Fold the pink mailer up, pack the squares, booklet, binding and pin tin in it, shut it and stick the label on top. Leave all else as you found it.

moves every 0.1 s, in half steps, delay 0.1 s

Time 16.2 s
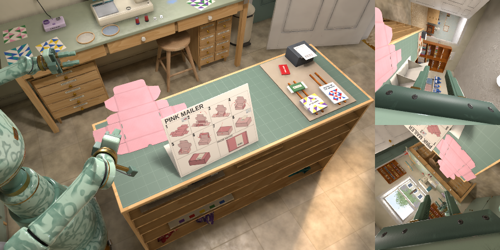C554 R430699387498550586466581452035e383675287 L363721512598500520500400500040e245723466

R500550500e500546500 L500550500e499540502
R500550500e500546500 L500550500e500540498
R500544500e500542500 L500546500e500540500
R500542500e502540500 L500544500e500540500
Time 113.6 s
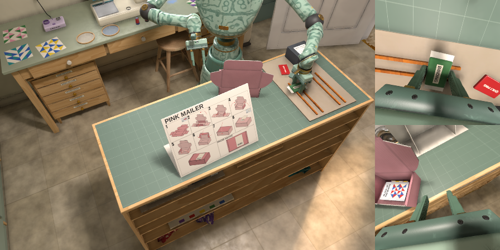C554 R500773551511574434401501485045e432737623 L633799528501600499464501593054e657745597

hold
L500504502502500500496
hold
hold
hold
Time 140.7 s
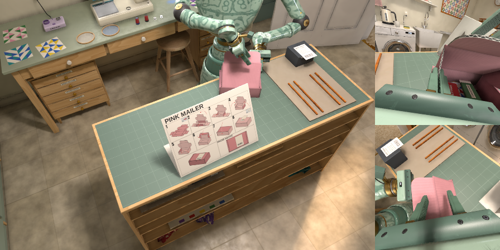C554 R563756537557582492491497400045e480720590 L581776536489517402401503512002e650764625

R500538510
R500534500500500502491
R498534492501500512500 L501494498
R497532486497500519488
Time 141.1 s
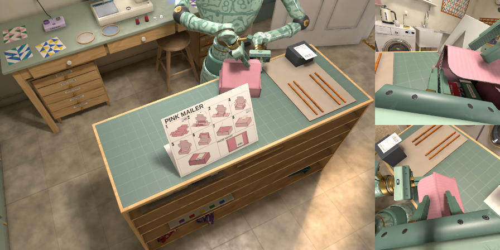C554 R563762537555583493491497400037e481723591 L581776536489518402401503511002e650764624

R499522486482500517500
R497516488467500510492
R495512489464502505500
R496510493472502505505 L499496502498500500516
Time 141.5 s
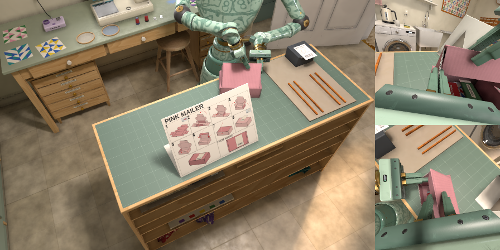C554 R563764535549584477492478403022e479723591 L581775536489518402401503511002e650764624

R497508497495500503500
R498504500516500500511 L499496506499500502524
R503502505526500498500 L499496523
R504502507526500498500 L504492542500504500500
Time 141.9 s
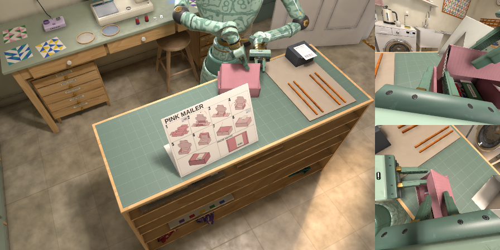C554 R563765535548586482491484402035e481723591 L581775538490517402401502511026e650764626

R502502508 L516488550500514500500
R502504508500500500500 L523490544502524500500e577430502
R501512512486500501500 L521502528511524493500e570426483
R502520516474500502500 L521512509519516487500e549440474
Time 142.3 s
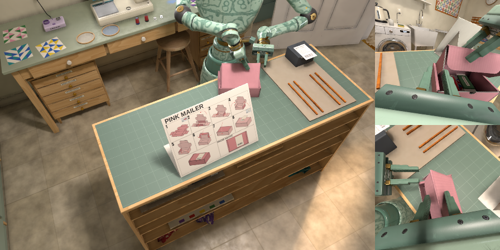C554 R563765537548586483491485401035e480723591 L585774547477521405403503524026e663752627

R501528520468500504500 L520516499523510484500e534450469
R501532522464500503500 L522518497525508486503
R503534520464500503500 L521516495525508486500
R502534518464498503500 L518514491524508488500
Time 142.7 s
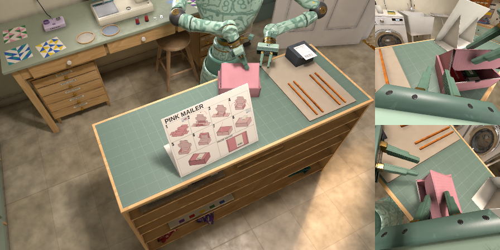C554 R563771541546580461492460409034e473730594 L589777546474540412406509532029e670742621

R501532514466498504500 L516510488525506492500
R503528512470500503500 L514508488525506494500
R502524510476500502500 L511504487524504496500
R502520508480500501500 L511502487522502499504
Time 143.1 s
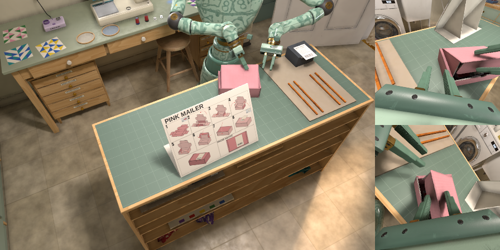C554 R564777544545570445493441420035e471738598 L592779544473556422407507537029e672733614

R501516504484500502500 L511500487523502501500
R501512504494500499500 L509498487525502502500
R499508504522500499500 L507496486526500504500
R499506506550500496505 L505496486524500506500
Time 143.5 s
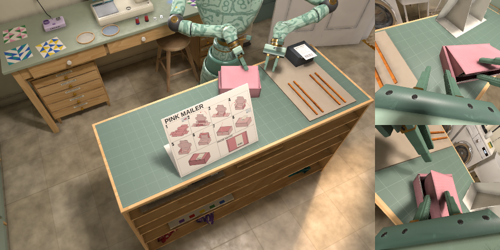C554 R564779545545570444493440420035e471740599 L594778541471568433408499538033e673727609

R500502508559500496500 L505494488525498508500
R500504510556500494509 L503492489525498510504
R501508512549500496500 L501492489526498514500
R501514514540500496500 L500490490527498516500
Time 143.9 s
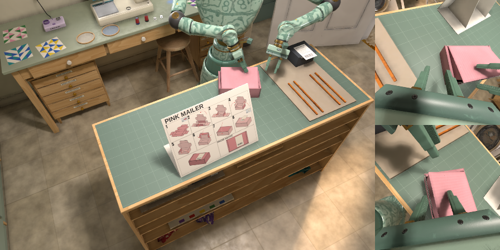C554 R564780547548584475491476403048e475732595 L595777538466577446408484536037e674722606

R501518512530500497500 L501490489525498517500
R500520508522500499500 L500488490525498519500
R501518506515500501500 L500488492528496520500
R501518504508500500503 L500488492528496522503
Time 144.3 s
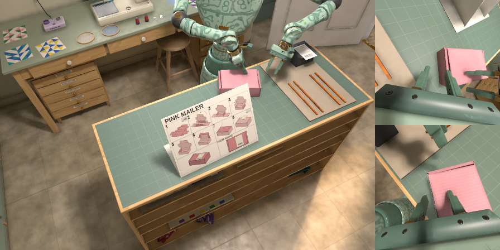C554 R564784549549587490491493401048e478733595 L595775536456581460411466529037e674720604

R500512502 L498486492526498522500
L498486492525500525500
R500492500 L499486494526500529500
R498480500 L499484494526498531500
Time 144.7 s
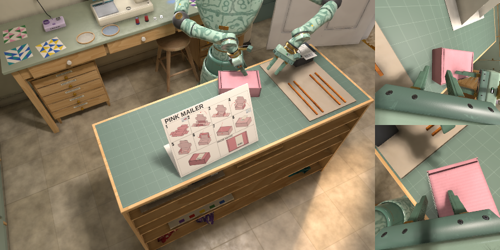C554 R564785549549587491491495401051e478733595 L595772534442577475419445520040e673720603

R496462499 L499482494525498533500
R491454496502504501500 L499482494525500535500
R484460492510520506500 L499484494524500537500
R476474487519540512492 L499484494522500540500
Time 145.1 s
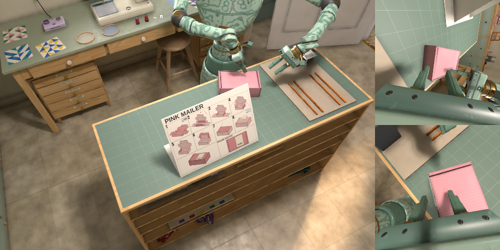C554 R562777548547588491485498401051e477728593 L595768532424563487435424508040e671724602

R472480486522552513500 L499484496520500540500
R471480484522556515489 L499484496518500541500
R469482485520556514500 L500490498511500526500
R469484485516558515493
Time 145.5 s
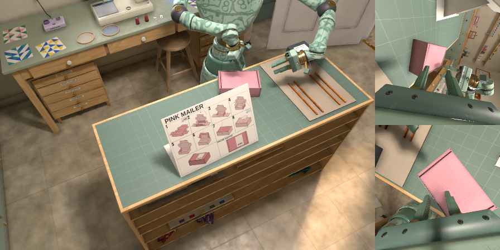C554 R556773545534593490448509415036e478720590 L595766531410543493458410498040e669731602

R469484483514560515500 L499498502
R469482485514560513493e514452490
R469482485511562512500
R468484485507562513500
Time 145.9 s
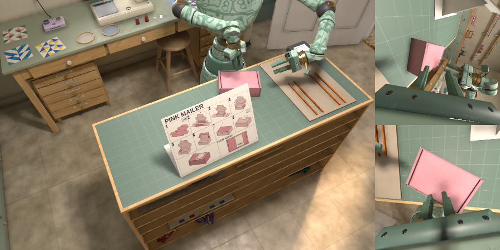C554 R550770541519597487416510447022e480710589 L595766531410542493458409498040e669731602

R470484487505562513500
R470484487503564514500
R472484488501566512500
R475486490500562508500
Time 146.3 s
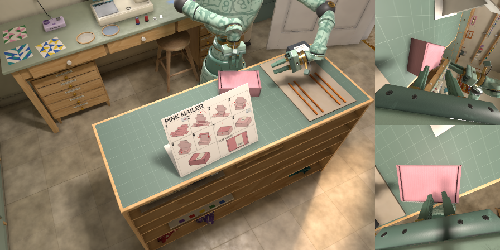C554 R544767538503599485400502492022e484703588 L595766531410542494458409498040e669731602

R486492495499538504500
R496496499
R498498500
hold
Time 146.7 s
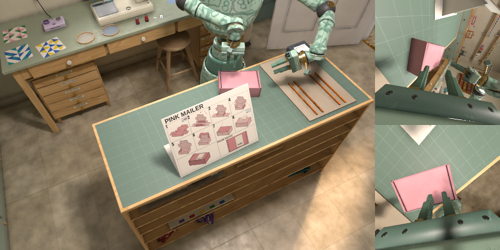C554 R542766537499599485400500509022e485701588 L595766531410542494458409498040e669731602

hold
R498500500 B500501501
R492500500 B499502502
R487500499500502502500 B498503503
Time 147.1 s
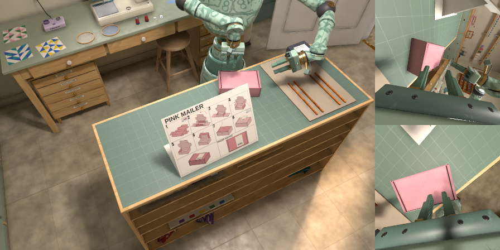C554 R542766537499599485400500508022e485701588 L596766531410542493458409497040e669731602

R483498498 B497503504
R479498497500502500500 B496504506
R472498496500504500500 B495506508
R468498497500504500500 B495507509
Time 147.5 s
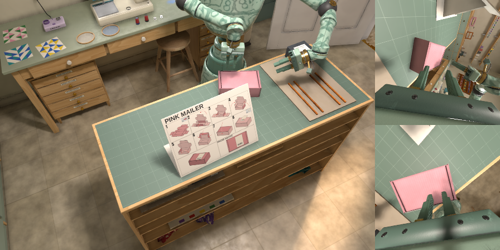C554 R541766537498599485400500509022e485701588 L600766533410543492458409497040e673731606

R466498496500504500500 B494508509
R459500494500504500500 B493508511
R455500494500504500500 B493509512
R453498495500506500500 B493510513
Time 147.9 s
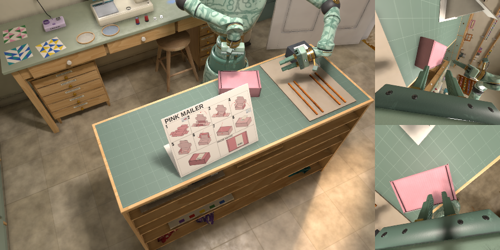C554 R541766537499599485400500508022e485700588 L608766537410542489458409495040e678731611

R451500494500506500500 B492511514
R449500492500506500500 B491511515
R445498493500506500500 B490512515
R441498494500508500500 B490513516
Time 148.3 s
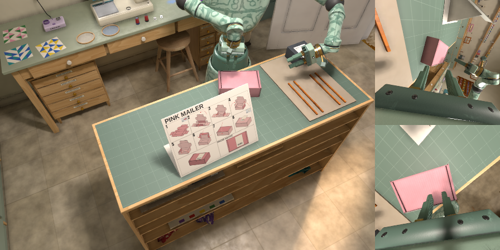C554 R541766537499599485400500509022e485700589 L620766542411542485458409494040e686731619

R440498492500508500500 B490513517
R440500492500506500500 B490513517
R436500491500506502500 B489513517
R436500491500508502500 B489513517
